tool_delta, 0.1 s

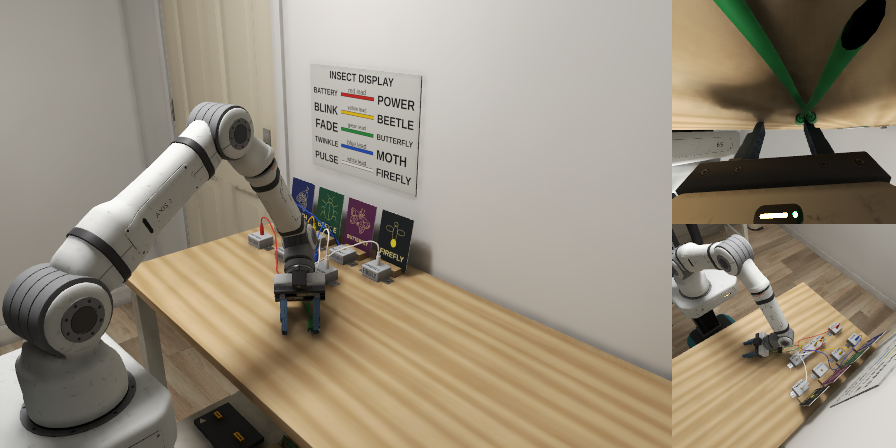R -81 629 975, 4 54 -84, 100 1 6, 55. Base. Camera 1465, 0 37 93, 100 1 0

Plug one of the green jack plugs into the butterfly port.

R503509495500500500500 B500500500
